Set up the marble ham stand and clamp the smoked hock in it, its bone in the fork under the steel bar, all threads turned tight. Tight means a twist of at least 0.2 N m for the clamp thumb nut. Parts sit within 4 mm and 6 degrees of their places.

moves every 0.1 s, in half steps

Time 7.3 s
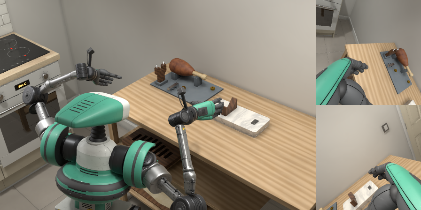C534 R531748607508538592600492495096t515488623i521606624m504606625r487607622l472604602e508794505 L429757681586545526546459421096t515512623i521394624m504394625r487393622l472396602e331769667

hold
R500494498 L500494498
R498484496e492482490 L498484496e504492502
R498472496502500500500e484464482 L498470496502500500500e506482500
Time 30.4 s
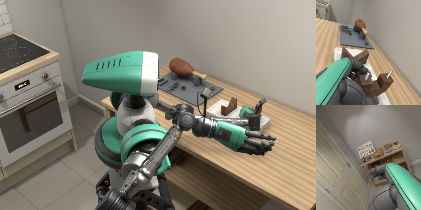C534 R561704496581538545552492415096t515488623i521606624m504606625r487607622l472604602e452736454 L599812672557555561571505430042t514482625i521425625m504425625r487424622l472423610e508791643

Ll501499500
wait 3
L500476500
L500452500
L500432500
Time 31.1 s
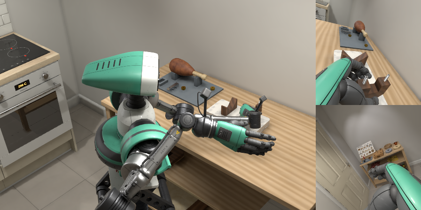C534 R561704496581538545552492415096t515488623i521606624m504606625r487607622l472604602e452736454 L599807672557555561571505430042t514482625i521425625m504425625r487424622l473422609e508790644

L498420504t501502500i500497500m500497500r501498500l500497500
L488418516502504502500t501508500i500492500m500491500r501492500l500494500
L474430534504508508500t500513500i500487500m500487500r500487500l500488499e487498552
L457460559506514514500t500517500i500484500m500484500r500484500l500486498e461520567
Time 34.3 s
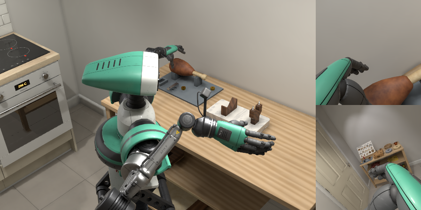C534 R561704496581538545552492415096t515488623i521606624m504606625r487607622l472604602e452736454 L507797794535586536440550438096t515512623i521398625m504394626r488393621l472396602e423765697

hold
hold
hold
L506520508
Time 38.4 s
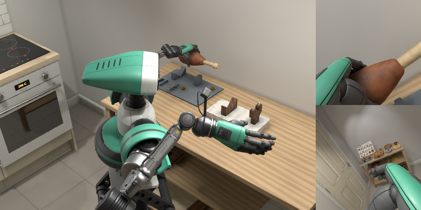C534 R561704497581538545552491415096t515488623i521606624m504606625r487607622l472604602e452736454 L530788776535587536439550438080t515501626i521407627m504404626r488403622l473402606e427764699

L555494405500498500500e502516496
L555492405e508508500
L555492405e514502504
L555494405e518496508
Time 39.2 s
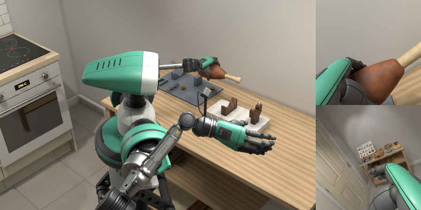C534 R561703497581538545552491415096t515488623i521606624m504606625r487607622l472604602e452736454 L553788738534587536440550437080t515501626i521407627m504404626r488403622l473402606e435760702

L553492405500500500500
L553492405e584372515
L555492407e600366497
L557494403e606396483
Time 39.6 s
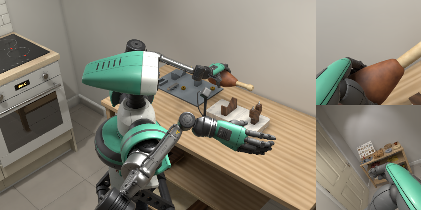C534 R561704497581538545552491415096t515488623i521606624m504606625r487607622l472604602e452736455 L566788716534586537441550437080t515501626i521407627m504404626r488403622l473402606e453734705

L555492405500498500500
L553494405
L547512415t496474501i501509501m500506500
L537528431
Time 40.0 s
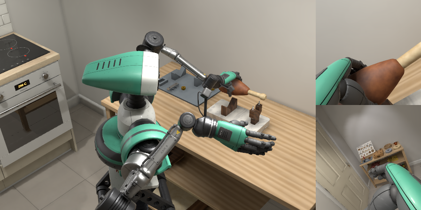C534 R561704496581538545552492415096t515488623i521606624m504606625r487607622l472604602e452736454 L577791697534586537441550437080t515501626i521407627m504404626r488403622l473402606e475722698

L521538458
L508534484
L498518498
hold
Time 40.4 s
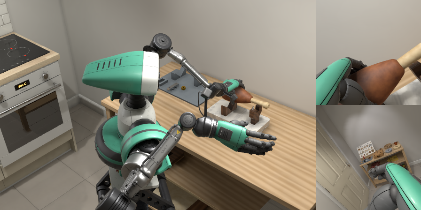C534 R561704497581538545552492415096t515488623i521606624m504606625r487607622l472604602e452736454 L579798693534586537441550437080t514501626i522407627m504404626r488403622l473402606e484724694

hold
hold
hold
hold
L498492498
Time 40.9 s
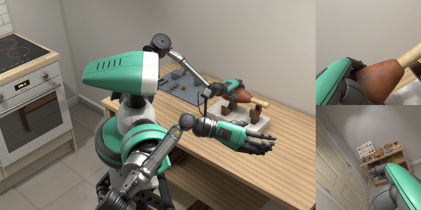C534 R561704496581538545552492415096t515488623i521606624m504606625r487607622l472604602e452736454 L579798693534586537441550437080t514501626i522407627m504404626r488403622l473402606e484724694

L496490498
hold
Lt498474501i500508501r500507501
hold
hold
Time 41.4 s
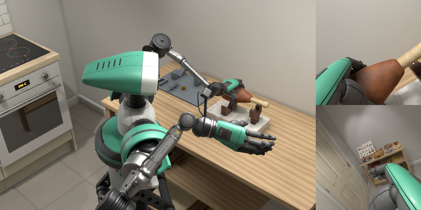C534 R561704496581538545552492415096t515488623i521606624m504606625r487607622l472604602e452736455 L579797693534586537441550437080t514501626i521407627m504404626r488403622l473402606e484723694

L492510502500500504500
L484528506502500506500
L486536504
L492534500500498502500
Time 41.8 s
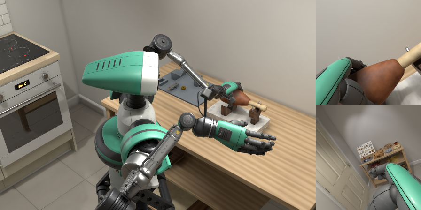C534 R561704496581538545552492415096t515488623i521606624m504606625r487607622l472604602e452736454 L577802695532587538440549437080t515501626i521407627m504404626r488403622l473402606e484725695

L498524498
L498520498t498481502i500506501m499505501r500505500
L498508498t499494501i500502500m500502500r500502500
Lt500501500i500499500m500499500r500499500l500499500
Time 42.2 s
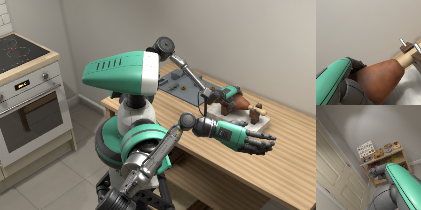C534 R561704496581538545552492415096t515488623i521606624m504606625r487607622l472604602e452736455 L577809695531587538440549436082t515502626i521406627m504404626r487403622l473402606e487728694

Lr500498500l500499499
Lt500499500i500498500m500498499r500498500l500498499
Lt499499500i500498500m500498500r500498500l500497499
Lt499502500i500495500m500493500r500494500l500495497
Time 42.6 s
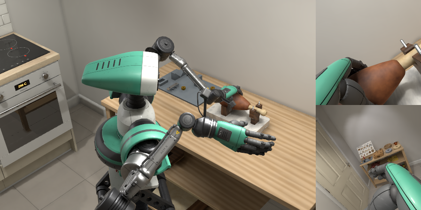C534 R561704496581538545552492415096t515488623i521606624m504606625r487607622l472604602e452736454 L577808694531587538440549436088t516505625i521403626m504401626r487400622l473400604e487727694

Lt499506499i500492499m500492500r500494500
Lt500507498i500492498r500495500l499496498
Lt500506498i500496499
Lt500503499
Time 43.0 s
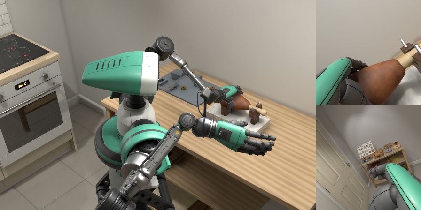C534 R561704496581538545552492415096t515488623i521606624m504606625r487607622l472604602e452736454 L576808695531587538440549436096t515512623i522394624m504394626r487394622l472397603e487727694

hold
Lt500499501r500500499
hold
hold
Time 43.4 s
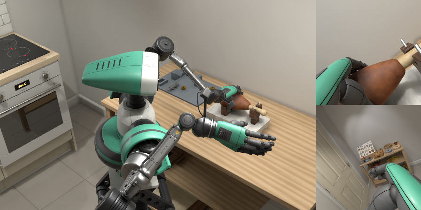C534 R561704496581538545552492415096t515488623i521606624m504606625r487607622l472604602e452736455 L576808695531587538440549436096t515513623i521395625m504394626r487394621l472396602e487727694

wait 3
L500500500
hold
L502500502
hold
L500500500
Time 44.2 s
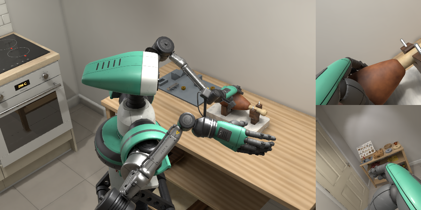C534 R561704496581538545552492415096t515488623i521606624m504606625r487607622l472604602e452736454 L577808695531587538440549436096t515512623i521395625m504394626r487394621l472396602e487728694

hold
hold
Le494510506
L500500500e486526514
Le482538518
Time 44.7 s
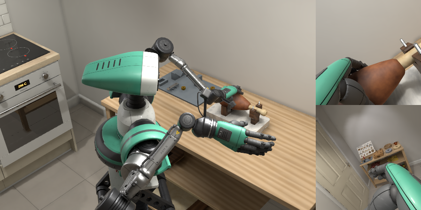C534 R561704496581538545552492415096t515488623i521606624m504606625r487607622l472604602e452736454 L577808695531587538440549436096t515512623i521395625m504394626r487394621l472396602e486730695

Le484528514
hold
hold
hold
